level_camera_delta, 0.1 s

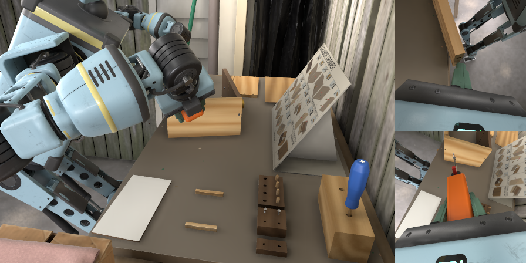R -16 305 682, 10 73 68, 89 -38 27, 42. L -120 449 1314, -24 80 -55, -91 0 40, 0. Base. Camera 551, 0 46 89, 100 0 0

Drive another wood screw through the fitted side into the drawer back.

R478541515513506517490 L500500500 B500500500
